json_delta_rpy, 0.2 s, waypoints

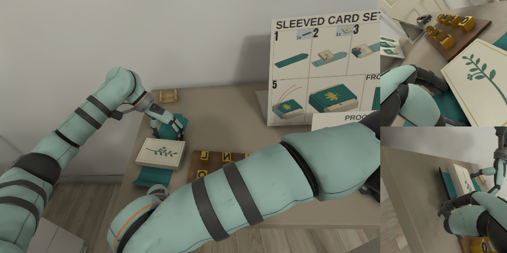R 345 182 13, 11 -13 -99, 78 63 0, 0, tips 28 66 80, 24 89 104, 5 34 54. L 547 281 14, -11 -4 -99, -17 98 -2, 55, tips 13 -6 105, 18 -73 105, 3 -73 105. Base. Head 22 30. Camera 221 34 441, 64 32 -70, 36 -93 -10

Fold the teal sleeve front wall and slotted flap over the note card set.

{"right": {"position": {"x": 12.6, "y": 2.1, "z": -2.7}, "rotation": {"roll": 0.0, "pitch": 0.1, "yaw": 0.0}, "thumb": {"thumb_x": 0.4, "thumb_y": -0.7, "thumb_z": 0.7}, "index": {"index_x": 0.3, "index_y": 3.6, "index_z": -1.9}, "middle": {"middle_x": 0.1, "middle_y": -0.4, "middle_z": 0.1}}, "left": {"position": {"x": -1.1, "y": 1.4, "z": -10.0}, "rotation": {"roll": 0.0, "pitch": 0.8, "yaw": 0.3}, "grip": 0.66, "thumb": {"thumb_x": 2.5, "thumb_y": -0.8, "thumb_z": 0.0}, "index": {"index_x": 0.0, "index_y": -0.2, "index_z": 0.0}, "middle": {"middle_x": -0.7, "middle_y": 1.0, "middle_z": 1.0}}}
